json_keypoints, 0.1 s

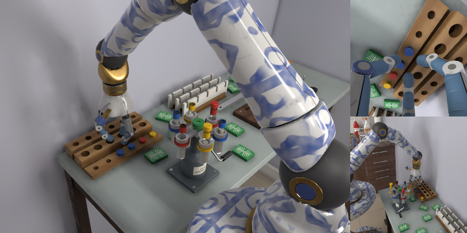R 561 12 88, -1 -1 -100, 100 -1 -1, 29, tips 0 -23 147, 19 12 146, -19 11 146. Base. Camera -12 408 653, 55 -60 -58, -71 -70 5
{"arm": {"points": [561.7, 12.5, 207.8, 536.3, 11.8, 87.9, 585.7, 11.3, 87.6], "thumb": [0.0, -22.7, 146.8], "index": [19.5, 11.9, 146.4], "middle": [-19.5, 11.2, 146.1]}, "base": [0.0, 0.0, 0.000]}

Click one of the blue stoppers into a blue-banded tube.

{"arm": {"points": [561.0, 12.5, 190.5, 536.5, 11.9, 70.5, 586.0, 11.4, 70.5], "thumb": [0.0, -22.1, 146.1], "index": [20.0, 12.1, 146.0], "middle": [-19.7, 11.2, 146.1]}}
